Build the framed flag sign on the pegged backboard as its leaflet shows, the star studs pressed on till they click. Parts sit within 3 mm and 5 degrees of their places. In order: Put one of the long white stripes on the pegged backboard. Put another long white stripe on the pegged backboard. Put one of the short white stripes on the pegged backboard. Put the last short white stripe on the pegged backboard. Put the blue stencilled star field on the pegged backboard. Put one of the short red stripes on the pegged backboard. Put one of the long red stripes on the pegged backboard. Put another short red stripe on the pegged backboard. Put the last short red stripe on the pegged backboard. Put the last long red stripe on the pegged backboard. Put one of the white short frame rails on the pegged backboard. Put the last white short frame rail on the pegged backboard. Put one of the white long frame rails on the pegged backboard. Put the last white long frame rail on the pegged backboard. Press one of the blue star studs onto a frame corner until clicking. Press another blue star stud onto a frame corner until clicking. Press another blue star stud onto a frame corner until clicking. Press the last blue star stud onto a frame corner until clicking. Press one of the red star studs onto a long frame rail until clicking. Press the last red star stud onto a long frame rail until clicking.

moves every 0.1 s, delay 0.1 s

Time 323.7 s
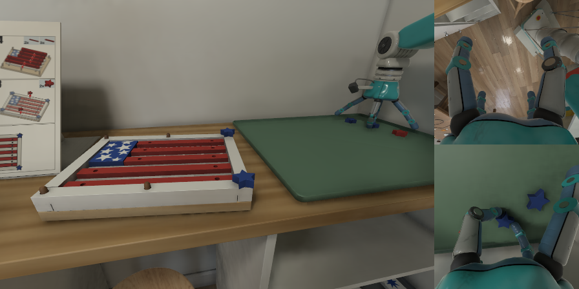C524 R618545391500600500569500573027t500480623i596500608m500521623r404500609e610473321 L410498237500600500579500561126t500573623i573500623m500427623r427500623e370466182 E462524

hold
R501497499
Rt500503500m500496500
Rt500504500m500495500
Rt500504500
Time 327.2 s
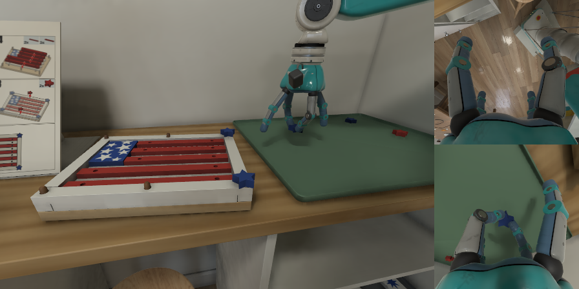C524 R540533349500600500470500595013t500487622i575500622m500513622r425500622e608465322 L410498237500600500579500561126t500573623i573500623m500427623r427500623e370466182 E462524

R452497473500476500500
R452497473499477500500
R452496474499477500500
R453496474500477500500
R453496473500477500500
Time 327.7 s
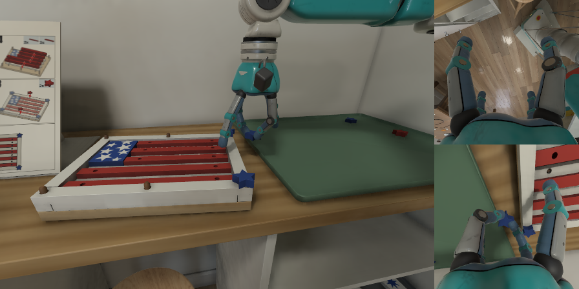C524 R511532334500600500428500570013t500487622i575500622m500513622r425500622e584479335 L410498237500600500579500561126t500573623i573500623m500427623r427500623e370466182 E462524

R453497473500478500500
R452497473500478500500
R452496473500479501500e447503504
R453496473500479501500e448501500
R453496473500480500500
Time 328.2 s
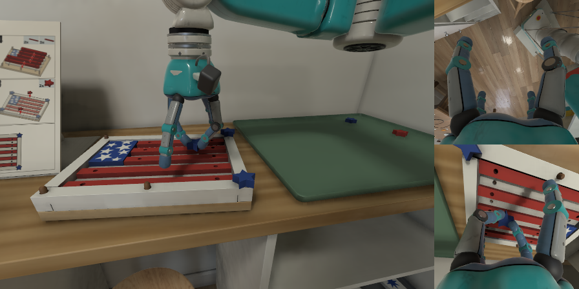C524 R488530321500600500408500539013t500487622i575500622m500513622r425500622e561483339 L410498237500600500579500561126t500573623i573500623m500427623r427500623e370466182 E462524

R453496473500482500500
R453496473500483501500
R453496473500484501500
R454497474500485501500
R455498475500486501500
